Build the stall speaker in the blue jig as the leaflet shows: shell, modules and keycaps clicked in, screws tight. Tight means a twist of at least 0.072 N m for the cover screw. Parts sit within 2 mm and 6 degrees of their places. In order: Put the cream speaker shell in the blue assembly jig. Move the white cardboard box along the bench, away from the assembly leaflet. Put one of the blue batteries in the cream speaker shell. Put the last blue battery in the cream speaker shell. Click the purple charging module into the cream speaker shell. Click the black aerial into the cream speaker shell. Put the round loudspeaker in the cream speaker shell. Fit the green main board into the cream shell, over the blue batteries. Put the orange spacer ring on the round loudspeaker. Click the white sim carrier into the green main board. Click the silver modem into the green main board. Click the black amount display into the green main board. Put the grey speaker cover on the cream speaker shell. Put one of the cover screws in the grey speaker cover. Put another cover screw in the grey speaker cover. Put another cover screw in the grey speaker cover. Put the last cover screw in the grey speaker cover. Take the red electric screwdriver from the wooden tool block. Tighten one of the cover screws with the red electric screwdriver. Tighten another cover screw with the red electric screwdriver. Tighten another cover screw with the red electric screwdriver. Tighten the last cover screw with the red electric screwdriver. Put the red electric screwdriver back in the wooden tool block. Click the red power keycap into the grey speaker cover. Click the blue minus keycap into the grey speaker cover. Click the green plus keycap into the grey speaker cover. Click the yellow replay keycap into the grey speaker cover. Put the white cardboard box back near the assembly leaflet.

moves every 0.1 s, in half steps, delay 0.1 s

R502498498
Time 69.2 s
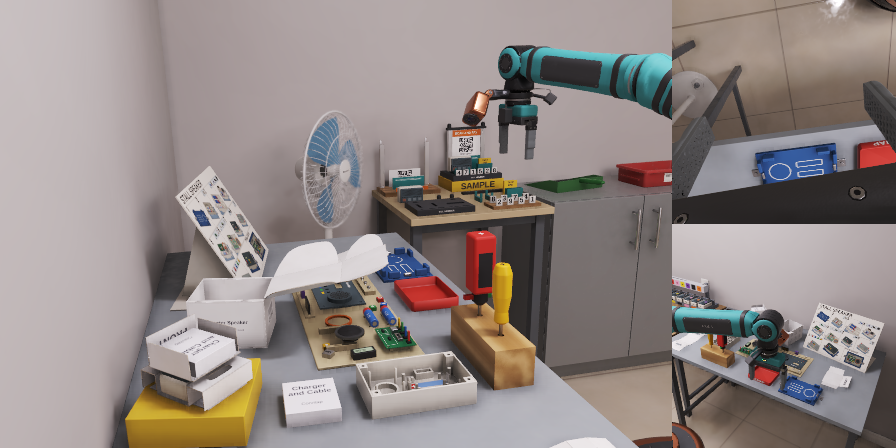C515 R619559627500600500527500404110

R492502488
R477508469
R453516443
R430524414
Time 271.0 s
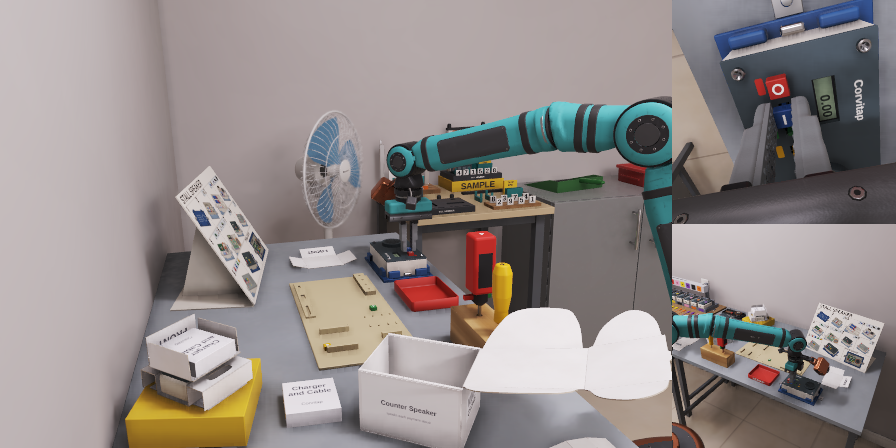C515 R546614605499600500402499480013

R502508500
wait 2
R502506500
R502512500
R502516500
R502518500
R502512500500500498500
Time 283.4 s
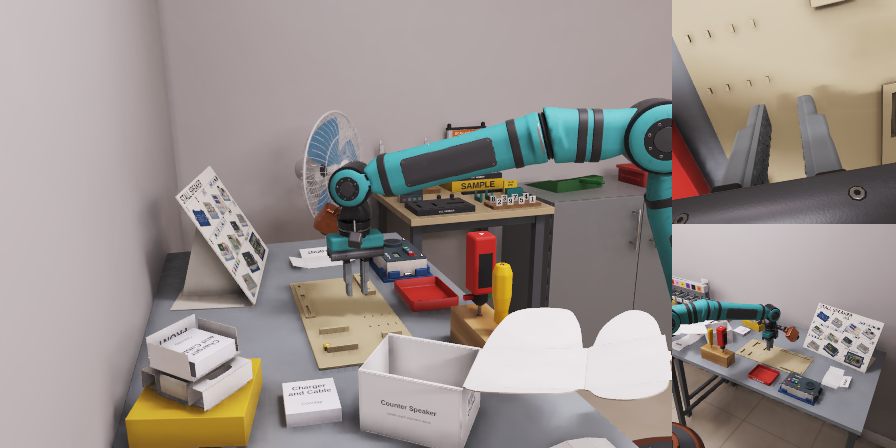C515 R509615533500600501402501478022

R433514353
R439514363498498500503
R450512385
R464508413
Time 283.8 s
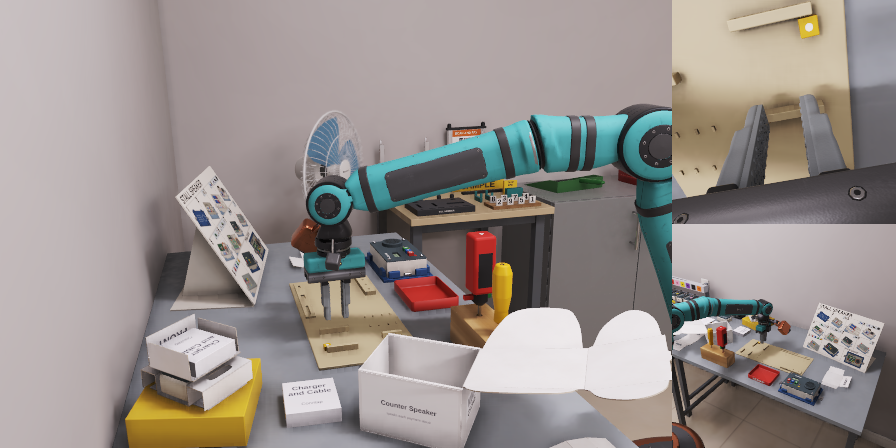C515 R498618508500600500403500477025

R477504445
hold
hold
hold
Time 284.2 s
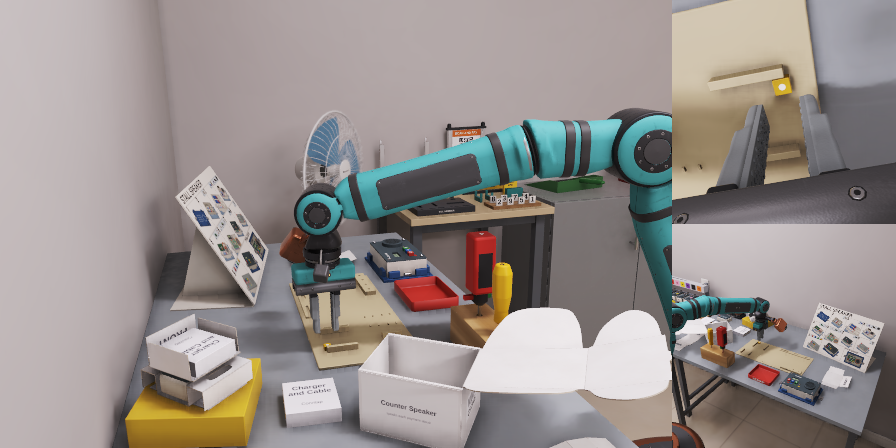C515 R495619502500600500403500477025

hold
hold
R504514498500502502500
R504530498
R504542498
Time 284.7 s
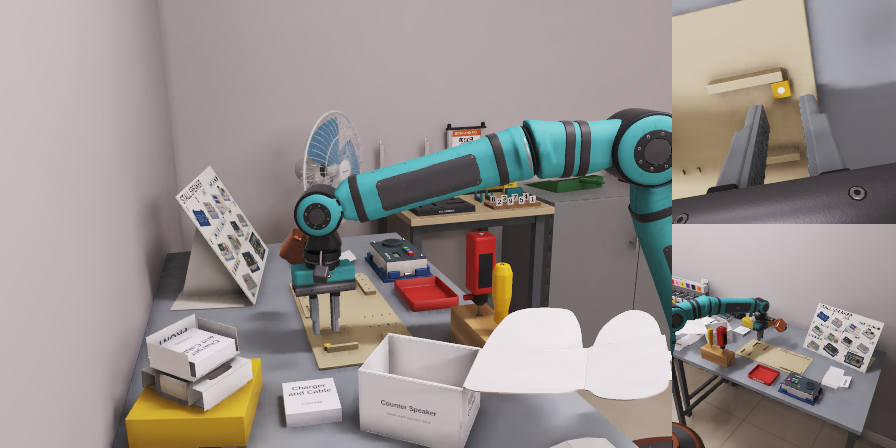C515 R495621501500600500403500477025

R502542500500502500500
R502530500
hold
hold
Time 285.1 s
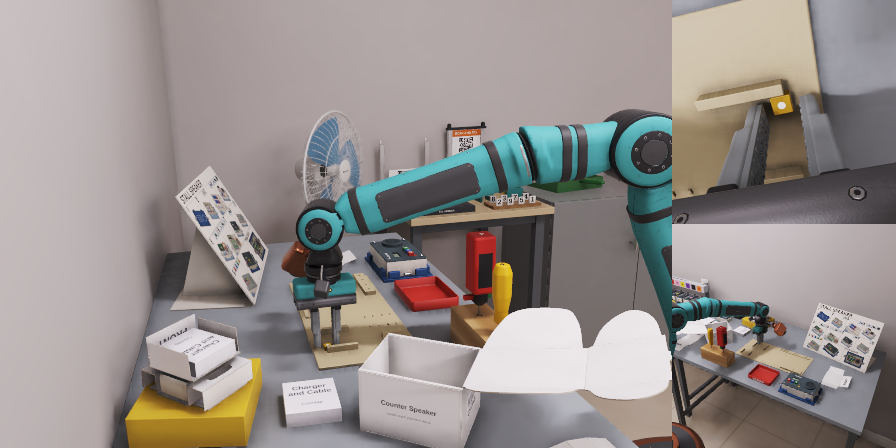C515 R495627501500600500402500478025

R502500498502500500476
R502498498
hold
hold
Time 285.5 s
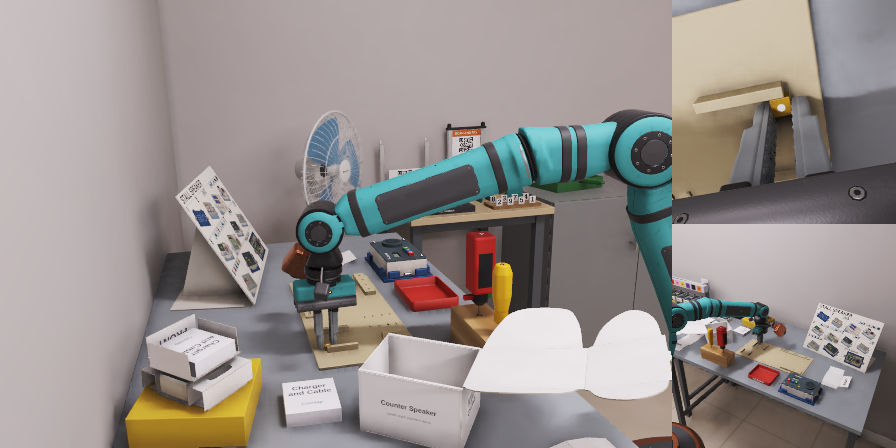C515 R495627501500600500402500478014

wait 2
R502474498
R504448502
R508412512
R515392530
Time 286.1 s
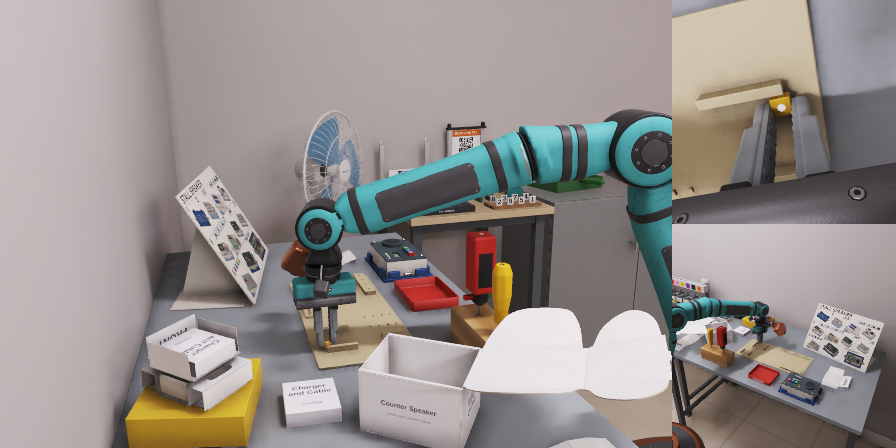C515 R495624501500600500402500478014

R531404569
R548432605
R561464633500502500500
R567484647
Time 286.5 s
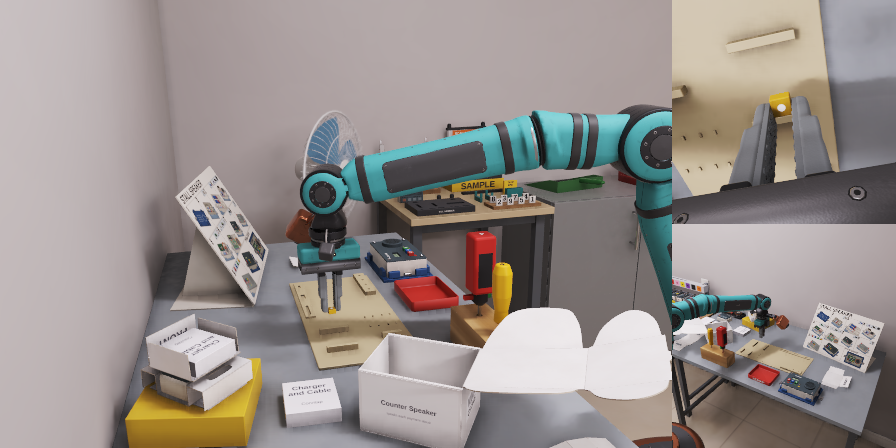C515 R499610510500600500402500478014

R569494652
R569498654
R569500654
R569498654
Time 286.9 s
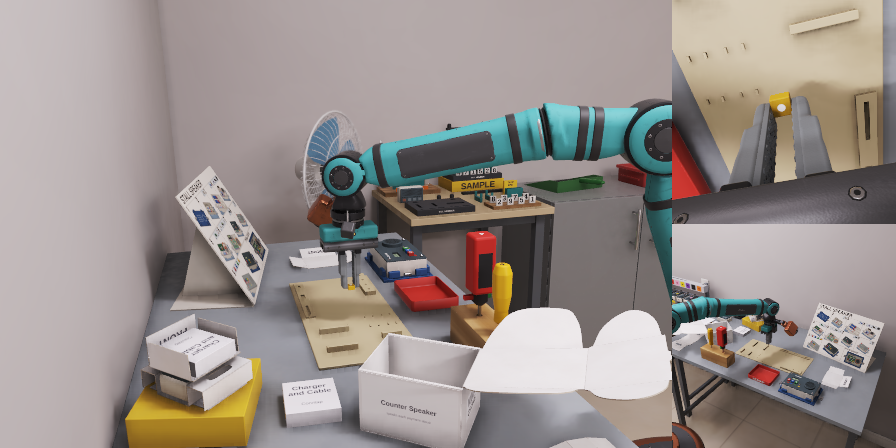C515 R510609537500600500402500479014

R569498654
R569498654
R569500654
R569498654500502500500
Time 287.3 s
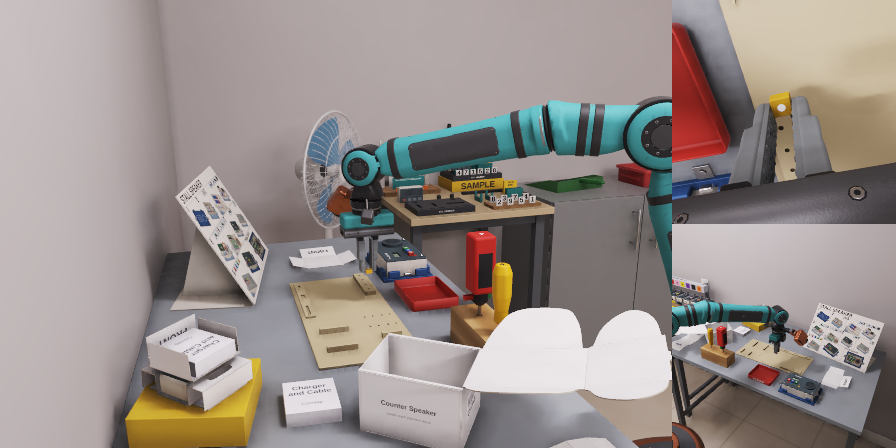C515 R520609561500600500402500479014

R569498654
R569498654
R569498654
R569500652
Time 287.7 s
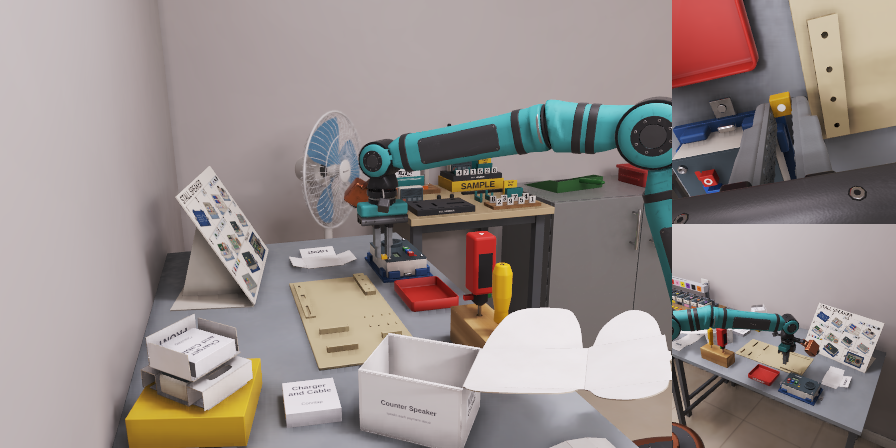C515 R529609582500600499402499480014

R565500645
R559500635
R550498611
R540498585
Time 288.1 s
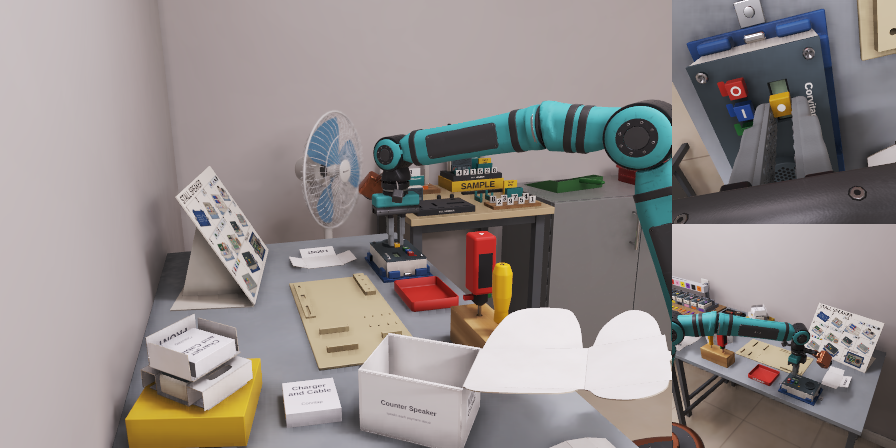C515 R540609608500600499402499480014

R525496551
R515496524
R506496508
hold
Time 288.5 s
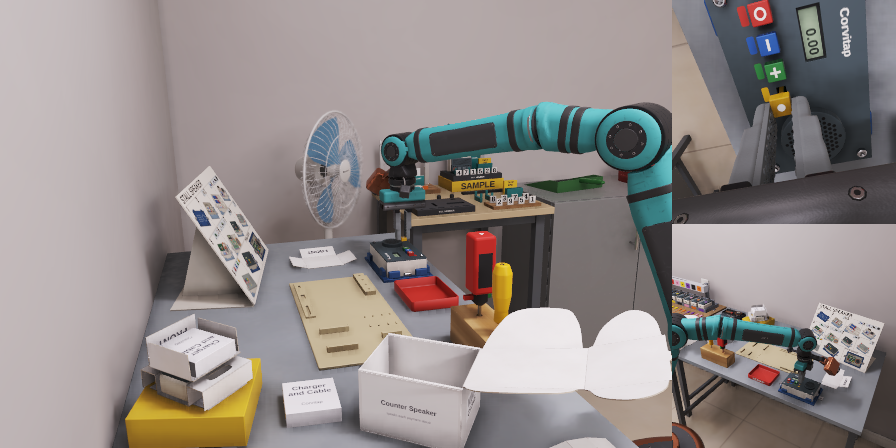C515 R543609617500600499402500480014

hold
hold
R502512498502502500500
R502528500
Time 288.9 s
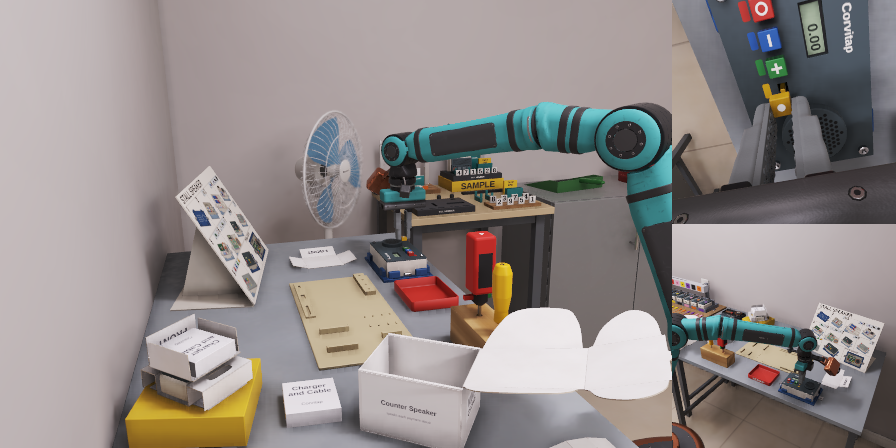C515 R544609617500600500402500480014

R500534500
R500530500
R502518498
R502508498
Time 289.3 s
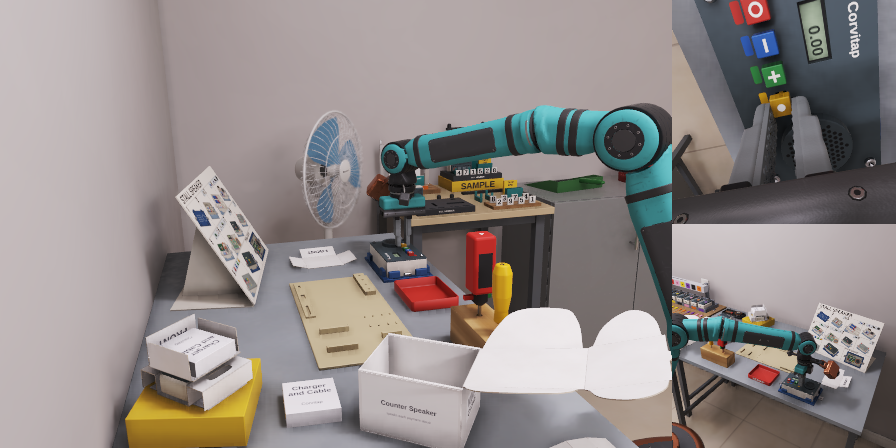C515 R543614617500600500402500480014

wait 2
R502506498
R502510498
R502516498
R502518498
R502510500
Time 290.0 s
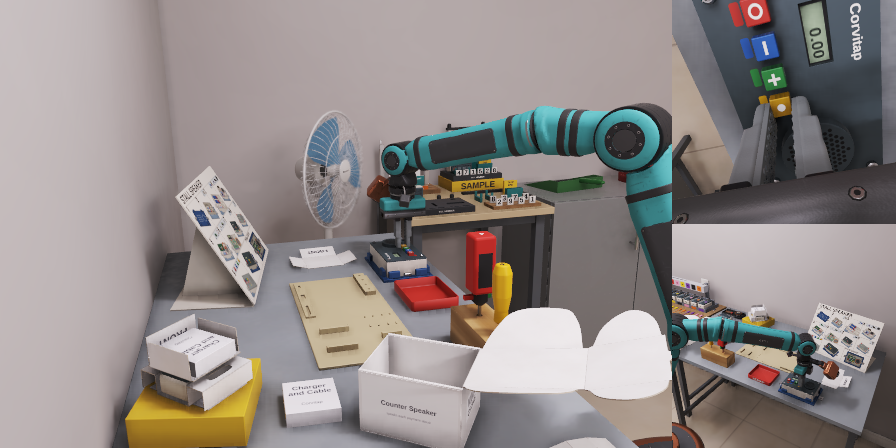C515 R543615617500600501402500481014

R502502500
R502500500
hold
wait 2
R502500498500500500510
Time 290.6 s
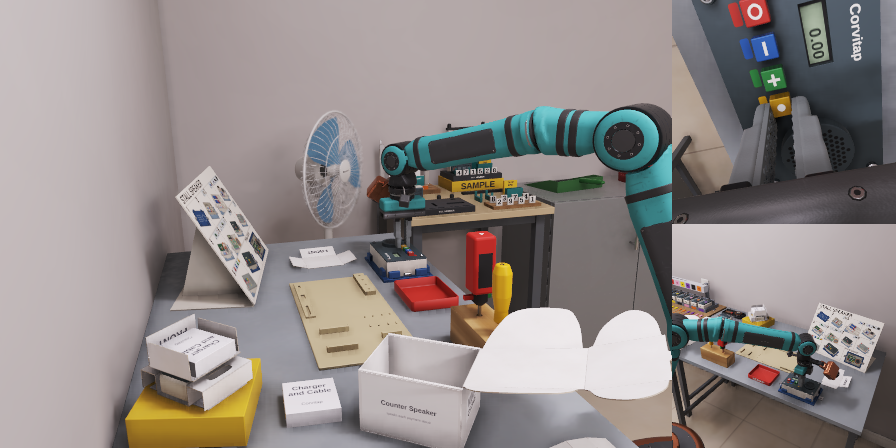C515 R543615617500600500402500480014

R502500498500500500505
hold
hold
hold
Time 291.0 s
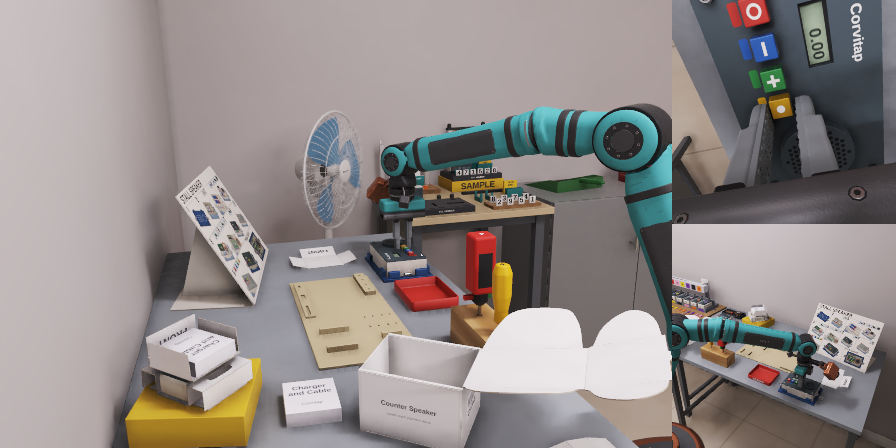C515 R543616617500600500402500481019

hold
R502472500
R502446496
R502410484500496500500
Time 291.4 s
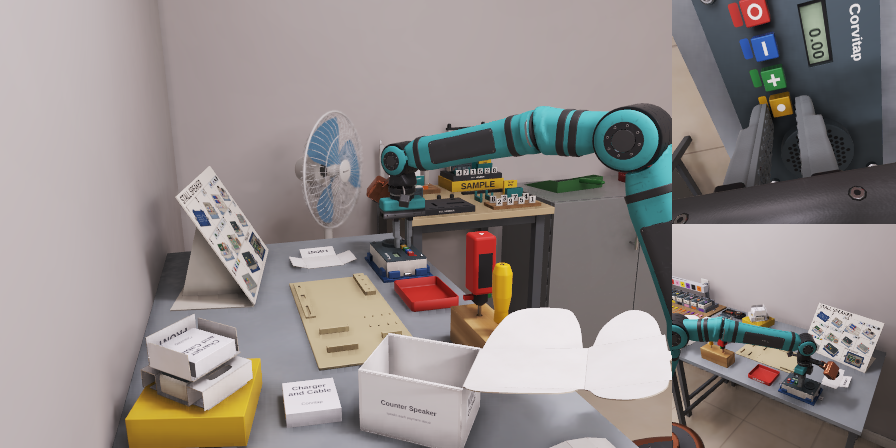C515 R543614617500600500402500480019

R503390460500494500500
R504400418500486500500
R505426378500480500500
R505458348500476500500
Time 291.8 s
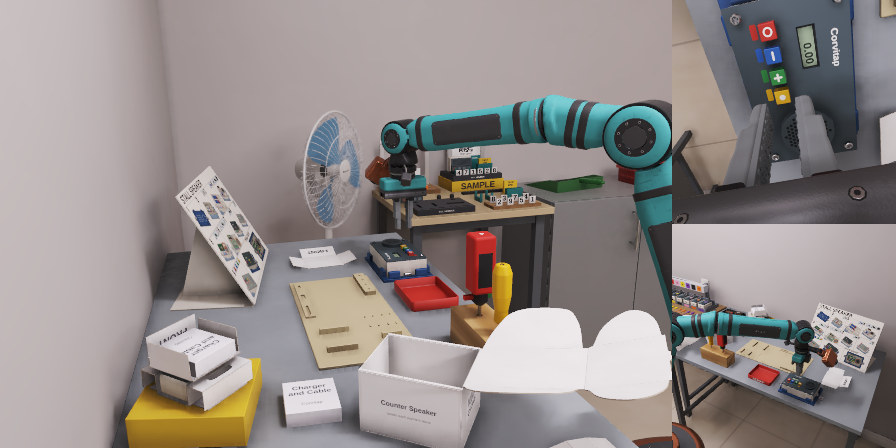C515 R544598607500600500403500475019

R506476334500474500500
R506486330500472502500
R508488328500472502500
R508490326498472500500
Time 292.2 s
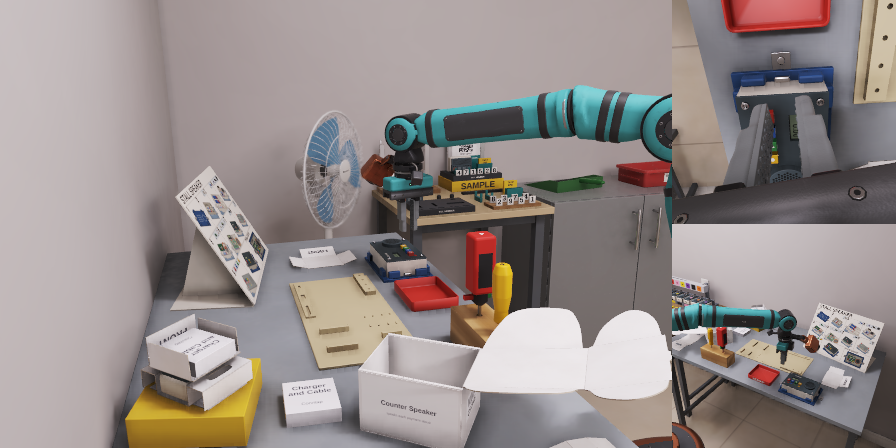C515 R544596585500600501407500462019

R506490326498472500500
R506492326498472500500
R506492326500472500500
R506490326500472500500
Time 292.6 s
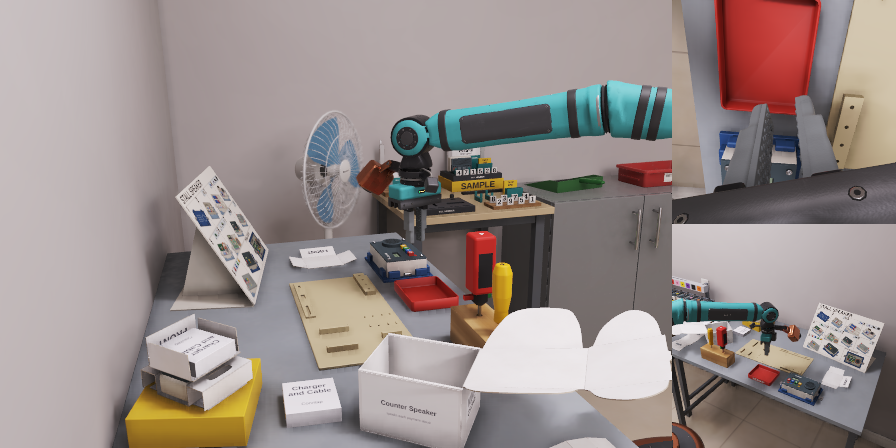C515 R545594557500600501414501449019

R506490326498472500500
R506490326498472502500
R504490326498472502500
R504492326498470502500
